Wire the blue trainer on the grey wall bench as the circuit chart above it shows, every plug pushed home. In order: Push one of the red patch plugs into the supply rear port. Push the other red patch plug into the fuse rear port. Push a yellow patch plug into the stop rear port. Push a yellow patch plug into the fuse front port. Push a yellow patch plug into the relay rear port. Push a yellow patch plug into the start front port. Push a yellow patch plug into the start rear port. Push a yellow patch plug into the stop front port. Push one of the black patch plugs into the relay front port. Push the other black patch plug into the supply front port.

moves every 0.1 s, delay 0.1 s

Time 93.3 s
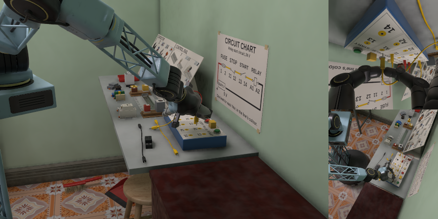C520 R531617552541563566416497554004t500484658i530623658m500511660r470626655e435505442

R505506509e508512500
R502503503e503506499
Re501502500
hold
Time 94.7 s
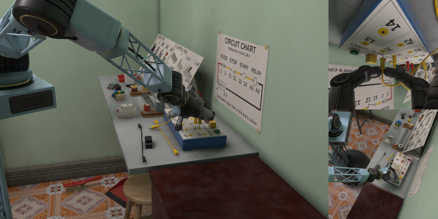C520 R533620555542561567416498555004t500484658i530623658m500511660r470626655e437511441

R500504501
R500504500
R500504500
R500505500
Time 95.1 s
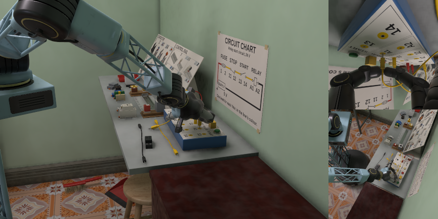C520 R533621555542561567416498555004t500484658i530623658m500511660r470626655e438512441

R500507500
R500508500e501508497
R500507500e501508497
R500508500e502507499
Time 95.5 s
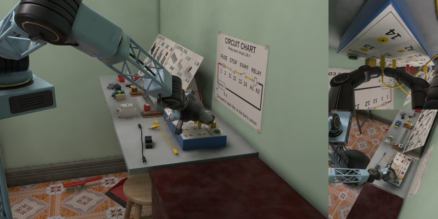C520 R533623555542561567416498554004t500484658i530623658m500511660r470626655e438515440

R500509501i500503497e503507500
R500510501e503509499
R500508501
R500509501
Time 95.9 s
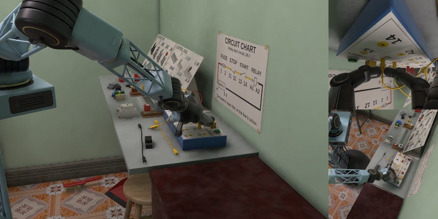C520 R533625555542561567416498555004t500484658i530625656m500511660r470626655e439516440

hold
hold
R500503500t500506497m500490495
R500500500500500500500t500503499m500495498
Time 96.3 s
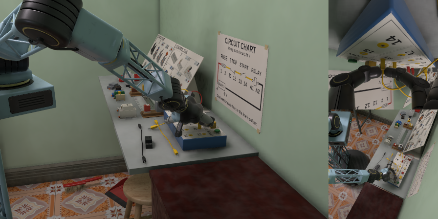C520 R533625555542561567416498555004t500484657i530626655m500511659r470626655e439516440

R500499500t500500499m500499500
R499498499t500499500m500501500
R497493496
R495488493t500498500m500502500
